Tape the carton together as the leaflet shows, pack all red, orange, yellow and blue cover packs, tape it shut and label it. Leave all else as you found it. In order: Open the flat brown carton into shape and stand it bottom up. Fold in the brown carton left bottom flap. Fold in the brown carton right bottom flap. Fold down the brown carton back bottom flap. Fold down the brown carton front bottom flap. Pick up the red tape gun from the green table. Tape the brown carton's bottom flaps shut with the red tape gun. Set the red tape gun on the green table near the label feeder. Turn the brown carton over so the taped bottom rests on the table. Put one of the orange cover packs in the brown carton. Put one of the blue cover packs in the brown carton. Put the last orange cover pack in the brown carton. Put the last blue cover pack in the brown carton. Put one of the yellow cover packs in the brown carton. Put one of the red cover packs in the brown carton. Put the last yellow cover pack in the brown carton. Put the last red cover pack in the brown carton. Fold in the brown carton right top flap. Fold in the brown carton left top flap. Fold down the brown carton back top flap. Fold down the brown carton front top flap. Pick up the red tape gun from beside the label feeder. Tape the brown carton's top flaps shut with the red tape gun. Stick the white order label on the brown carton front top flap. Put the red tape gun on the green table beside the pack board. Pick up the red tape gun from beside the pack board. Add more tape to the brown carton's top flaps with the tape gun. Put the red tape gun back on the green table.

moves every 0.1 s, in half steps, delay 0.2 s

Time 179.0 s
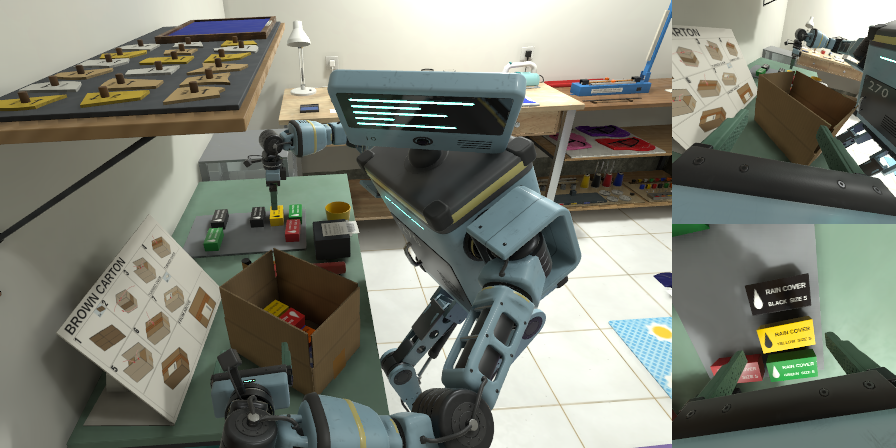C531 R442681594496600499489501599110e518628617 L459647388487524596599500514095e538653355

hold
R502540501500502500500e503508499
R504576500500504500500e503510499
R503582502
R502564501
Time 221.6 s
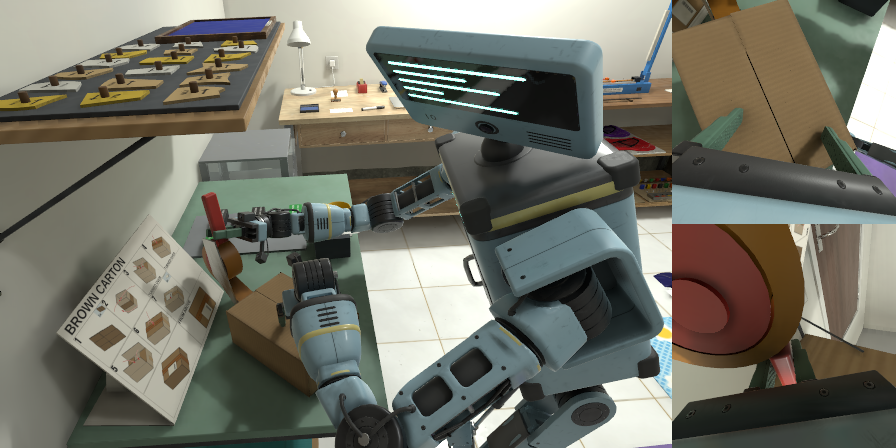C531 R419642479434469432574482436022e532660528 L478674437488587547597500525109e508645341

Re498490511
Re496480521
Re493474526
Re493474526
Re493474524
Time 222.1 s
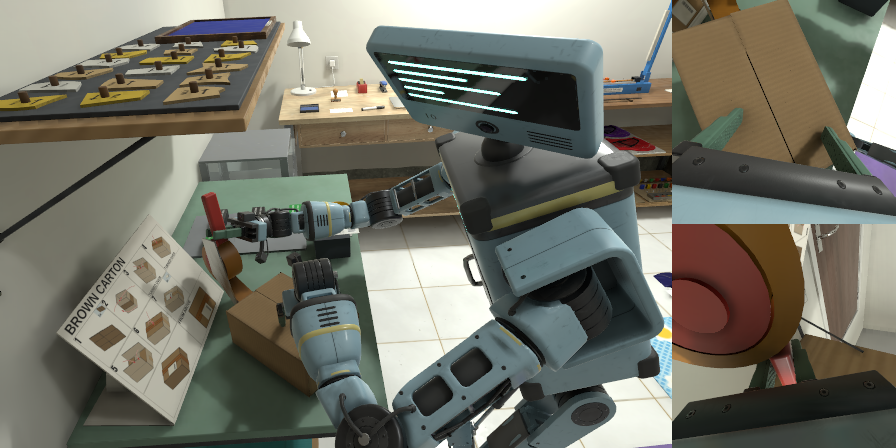C531 R419642479434469432575482436022e531656532 L478674437488587547597500525109e509645341

Re494472522
R498498499e492472521
Re491472518
Re491472518
Re491470515
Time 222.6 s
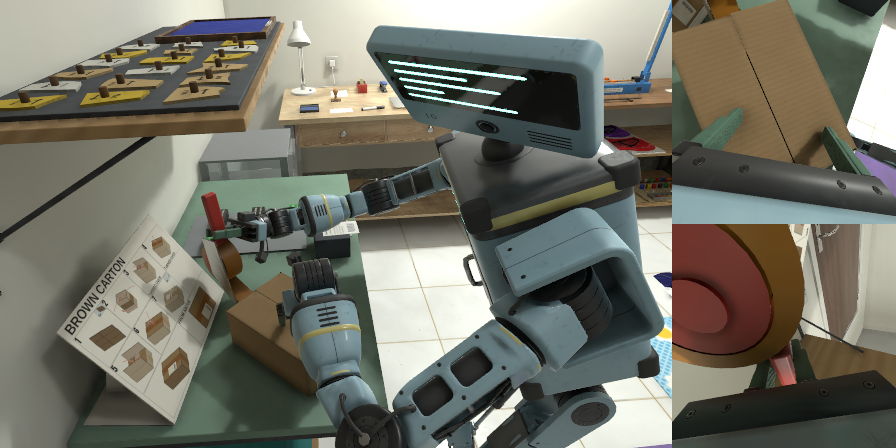C531 R419643478434470432574482436022e529649538 L478674437488587547597500525109e509645341

Re489470514
Re489468514
Re488468512
Re488466509
Re486464508
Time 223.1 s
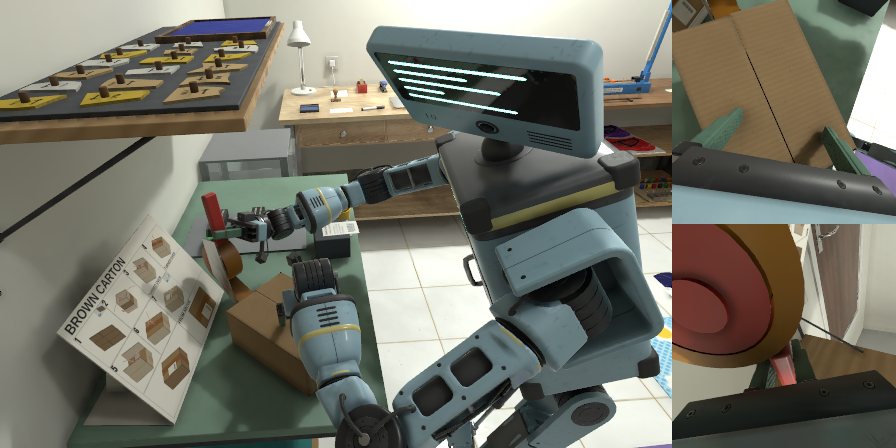C531 R419643479434469432574482436022e526641541 L478674437488587547597500525109e509645341

Re486466508
Re485466505
Re485462502
R498498499502498501500e484462499
Re483462497
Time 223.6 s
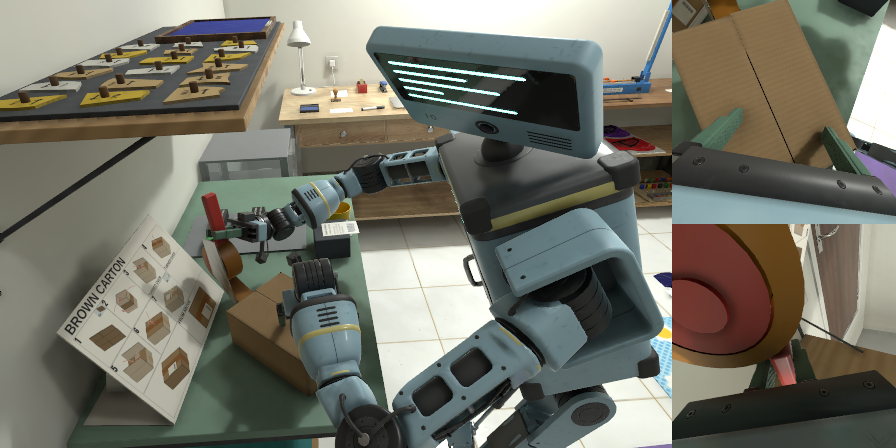C531 R419642479434469432574482436022e523632543 L478674437488587547597500525109e509645341

R497500498500500500500e483462494
Re482460491
Re483460490
R498498499e486468492
R498498499e491482495
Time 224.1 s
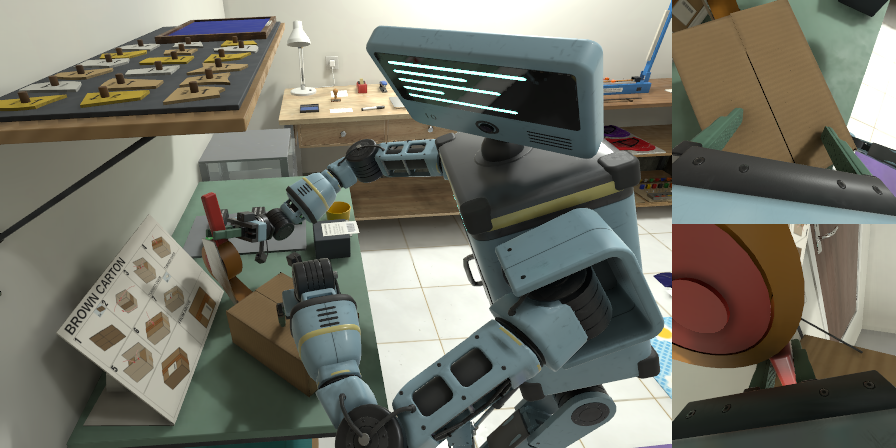C531 R419643479434470431575483436022e518622541 L478674437488587547597500525109e509645341

hold
hold
R500498496
R514500481503498499500
R527500465
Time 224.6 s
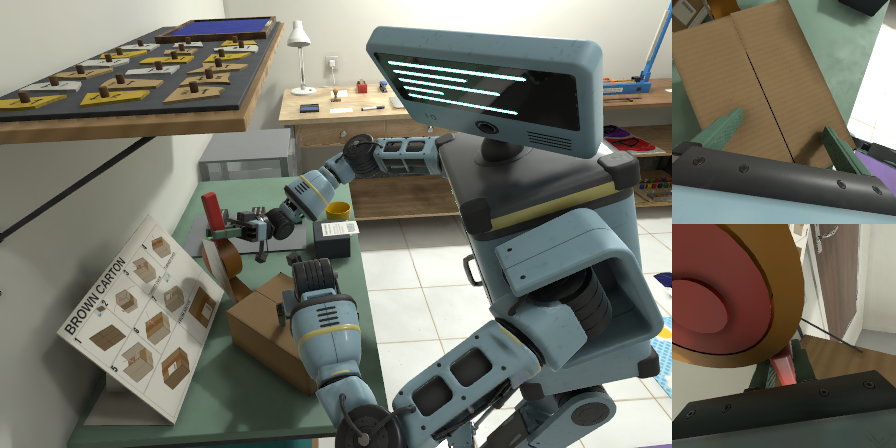C531 R420642478434470431575483436022e517619541 L478674437488587547597500525109e509645341

R528498463
R520500475500498500500
R511500490
hold
hold
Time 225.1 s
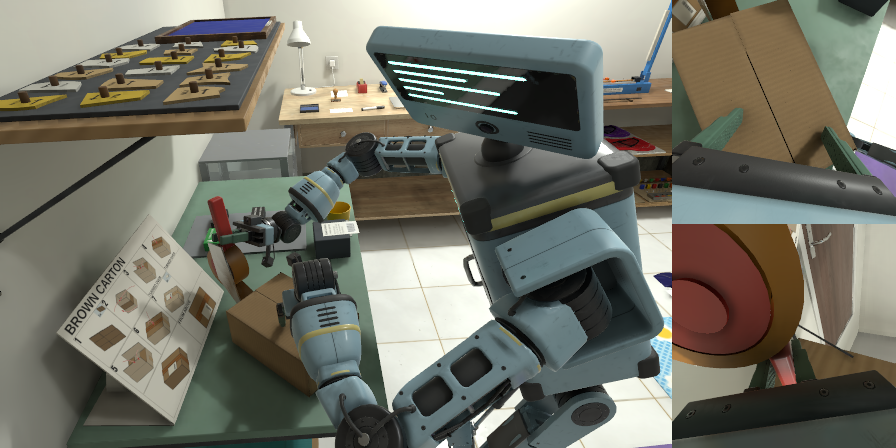C531 R425642472435470430576485436022e519619543 L478674437488587547597500525109e508645341

hold
R500486496
R500470496
R499460497e504472509
R499460497498500496500
R499460497
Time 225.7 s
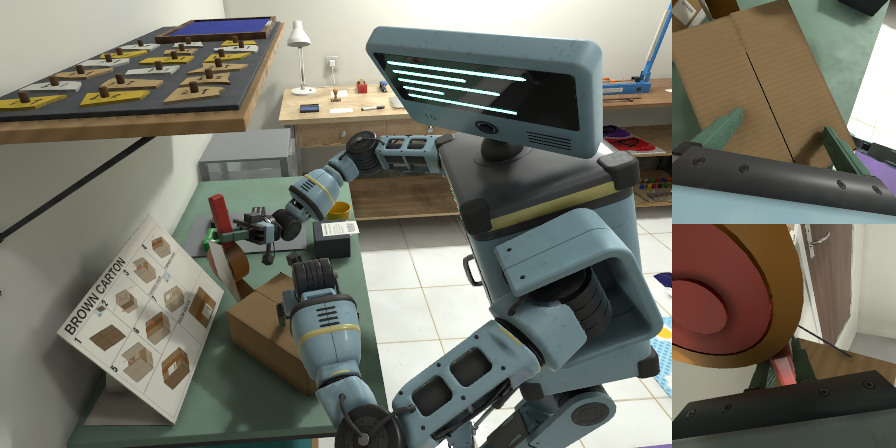C531 R426638472435471430576485436022e520616545 L478674437488587547597500525109e509645341

R500460496
R504462493500500500500
R510466487501500503500
R519470481504500505500
R525474475508498510500
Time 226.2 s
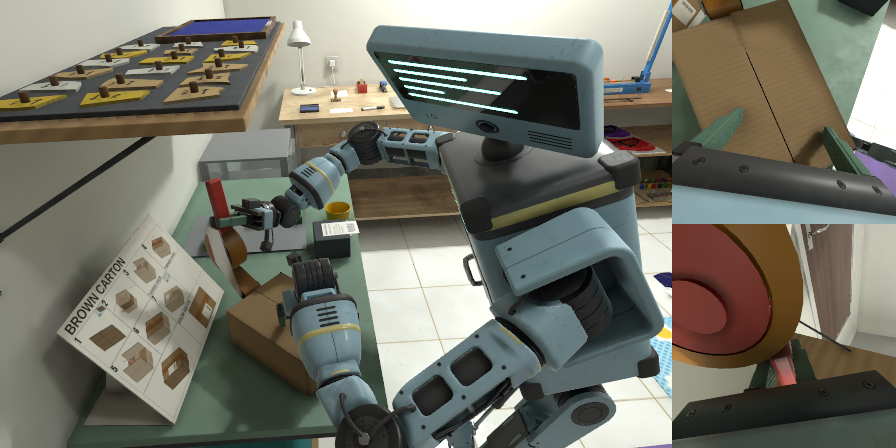C531 R426628471435471430576487436022e521611548 L478674437488587547597500525109e509645341

R530482471510498511500e506488509
R530492471510500511500e505494508
R525504475508500510500e502502504
R517512484505500508500e502508501
R507508493504500505500
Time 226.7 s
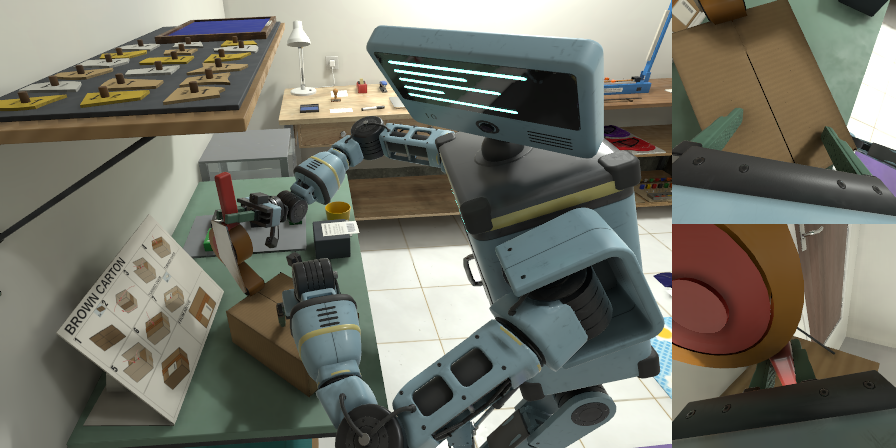C531 R434624464438471427577497436022e523610550 L478674437488587547597500525109e508645341

hold
hold
hold
L484516483508512491460
L470512472521522485460
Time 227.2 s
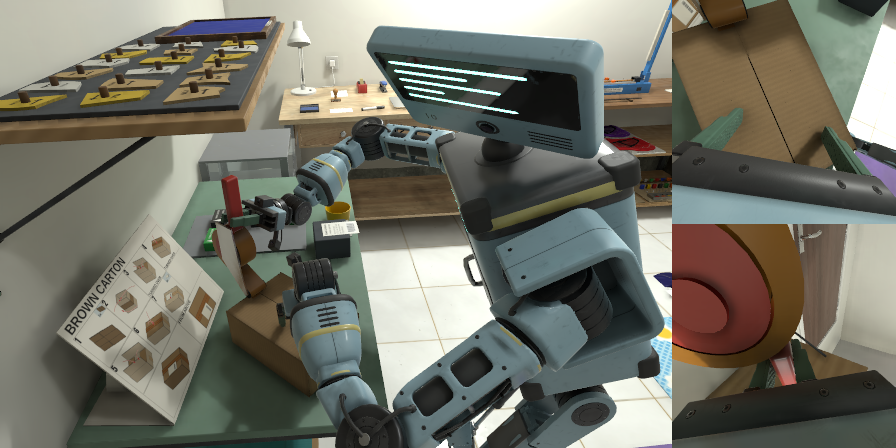C531 R436624463439470427577501436022e523610550 L478674437488587547597500525109e509645341

L465510469525528482460
L468512468523530486460
L476514474516534493460
R502508497 L483516478512536500461
R522508480506500506500 L490516482511538505500
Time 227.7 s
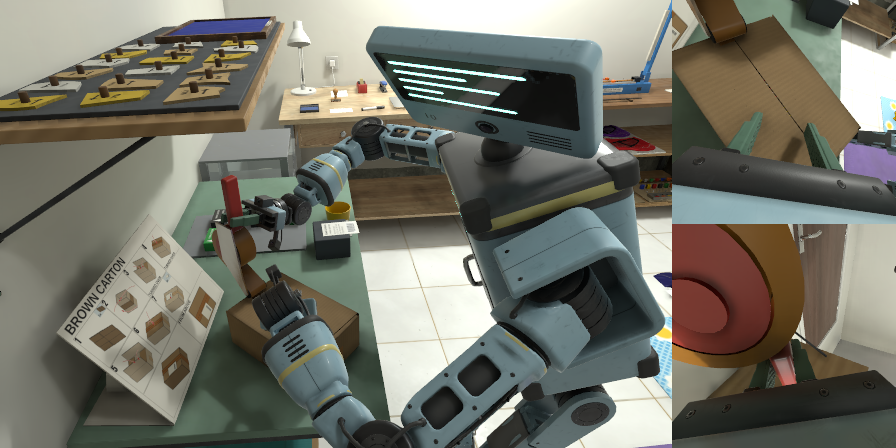C531 R435624463439470427577500436022e523610550 L471673433510575566599490496046e512647336

R541510464512500512500 L492516486511540505500
R551510456513500513500 L491516488511542505500
R552512454513500513500e503508502 L488516488510540506500
R549514455513498513500e500506500 L493516493505524503500
R550514453513498513500e498508496 L498516496500510500500
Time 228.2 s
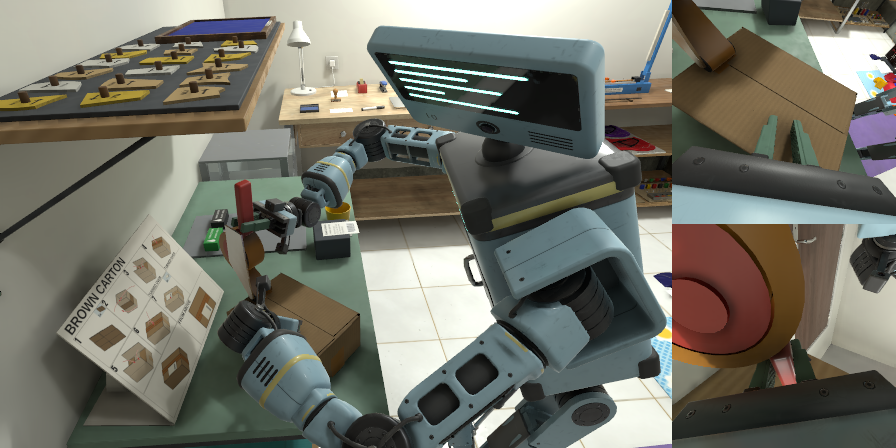C531 R446623454441470425576513436022e524612551 L469674429530567568592500460020e509647341

R552514454512500512500e498512496
R552514454510500511500e498512496
R550514453511498509500e495510492 L498516499497500501500
R549514455511498509500e494508491
R548516457510500511500e490508489
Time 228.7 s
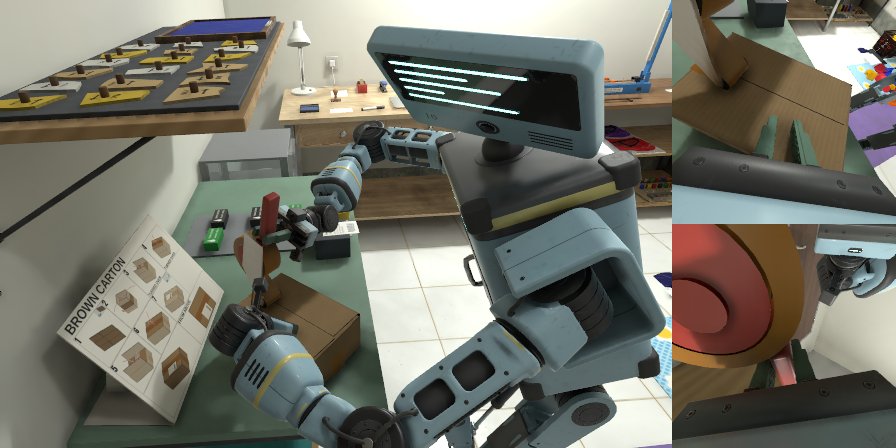C531 R459624443445472421573530438022e523613550 L469674429532566568590500457020e509646342

R547518458512500512500
R544520459511498509500
R543522461509498508500
R543524461511500509500
R543524461511500509500 L499516497
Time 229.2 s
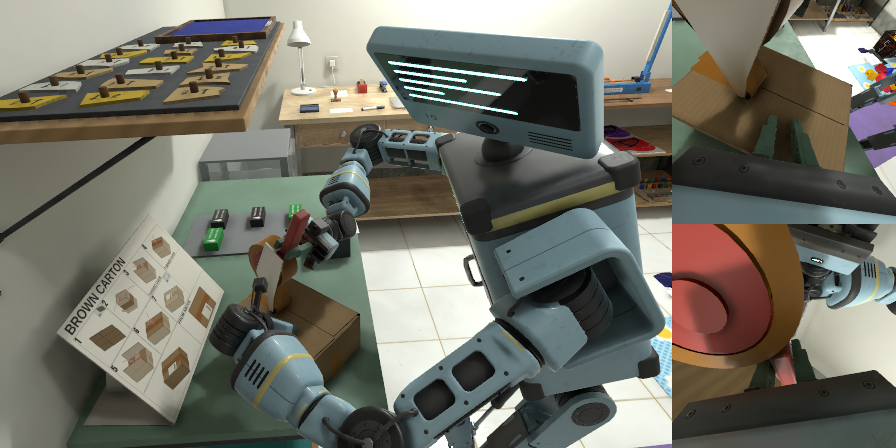C531 R472626432449474418568546443022e521614547 L468674429532566568590501457020e509647342

R543524461509500508500
R543524461507498507500e482506472
R543524461507498507500
R543522461509500508500
R543522461509500508500
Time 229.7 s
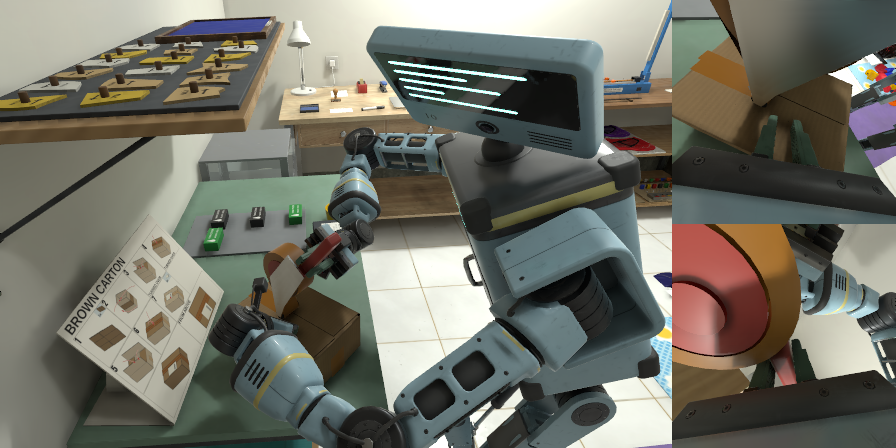C531 R483630422452476416560561449022e516615540 L468674429532566568590501457020e509646342

R541520464507500507500
R525514478503498502500
R508508491
hold
R498504499498500496500
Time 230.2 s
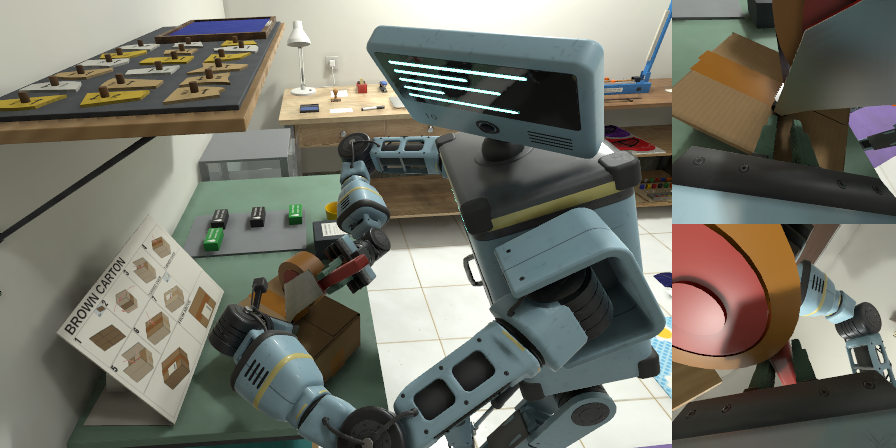C531 R491633415454479414555569453022e513616534 L468674429532566568590501457020e509646342

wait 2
R517514484503500502500
R533524469507500507500
R542528462509500508500e480510457
R542528462510500511500
R543524461510498511500
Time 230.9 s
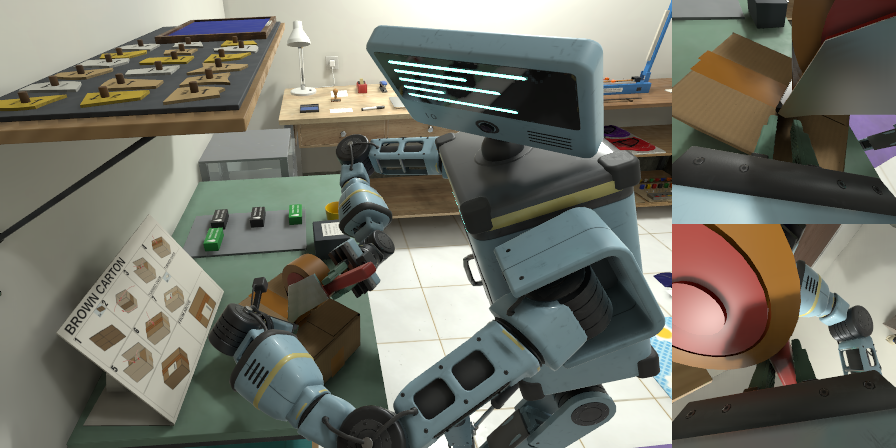C531 R496636411454481413551574457023e510617529 L468674429532566568590501457020e509646342

R540524461510498511500
R540526461510498511500
R539528463510498511500
R538530465510498511500
R538530465510500511500
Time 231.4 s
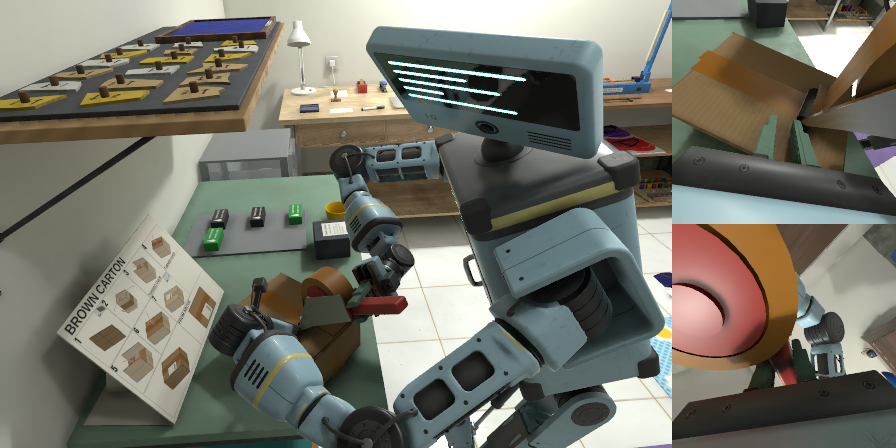C531 R507642401457485411540585466023e506620516 L468674429532566568590501457020e509647342

R538530465510500511500
R538530465510500511500
R538530465510500511500
R537528466508500510500
R535522470507500507500
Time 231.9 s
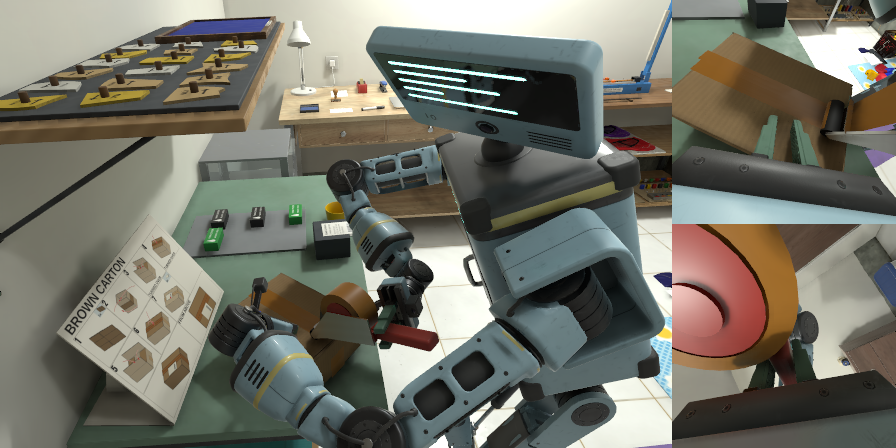C531 R518650392459490409527594478023e505625501 L468674429532566568590501457020e509647342

R531518472504500505500e504516455
R528512473502500504500
R527512475503500502500
R514512485
R502510497
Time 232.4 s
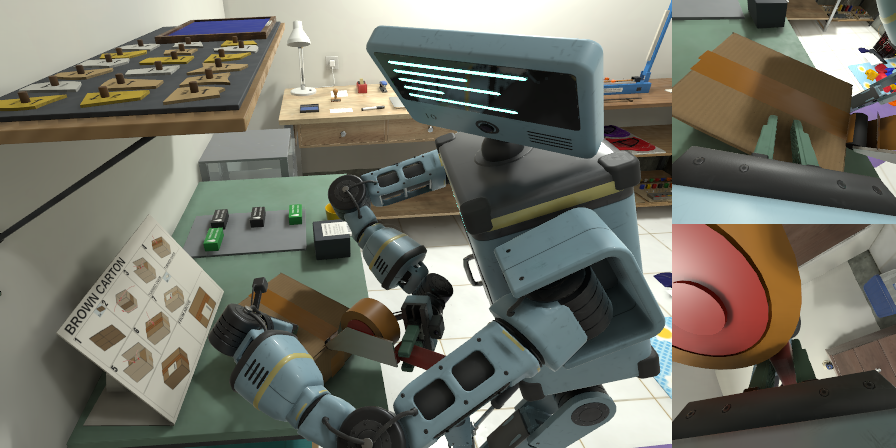C531 R527655384459493409521596483022e506630490 L468674429532566568590501457020e509646342

R495506504
R490502508
R488498509
R488498509
hold
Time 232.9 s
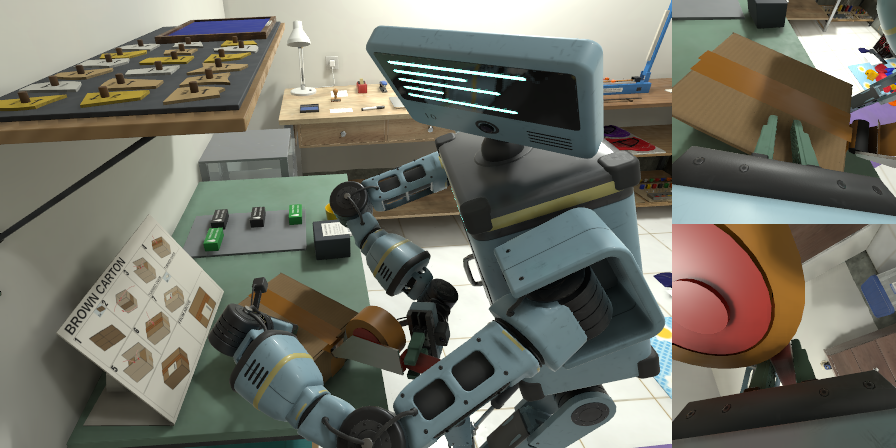C531 R527657384459494409520597484022e506630490 L468674429532566568590501457020e509646342

R496500502502500504500
hold
hold
R496516502
R496532502
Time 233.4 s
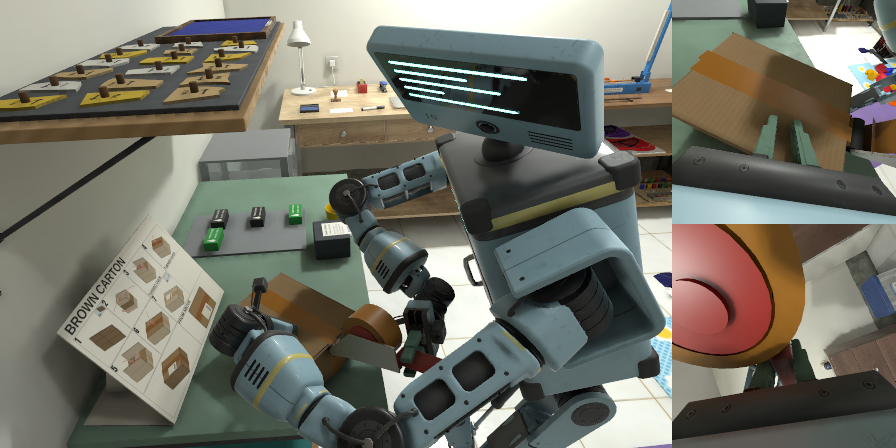C531 R527657385459493409520597484022e506630491 L468674429532566568590501457020e509646342

R494538501
R494538501
R493540503
R491534506500500500500
R477500519490502489500e501502522
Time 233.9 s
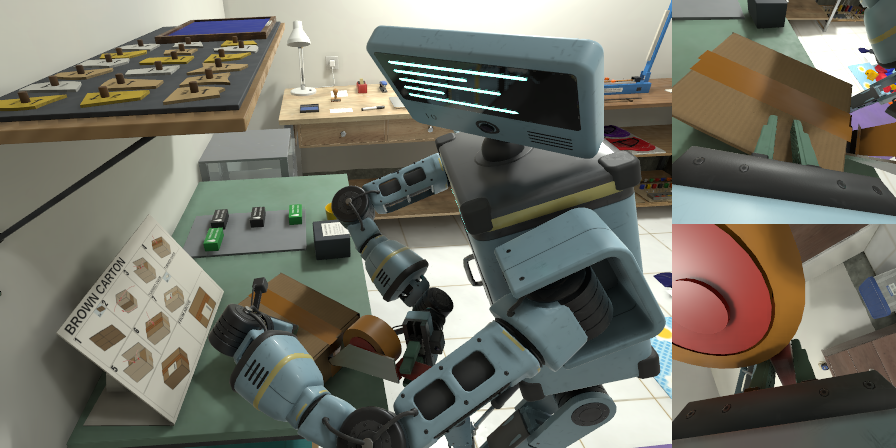C531 R527666385460493409520597484022e508636491 L468674429532566568590501457020e509646342

R461464532480502476500e494488543
R453444539474502470500e495480558
R451444541472500469500e498484560
R449442541471502468500e501484559
R450444540472502469500e503486556
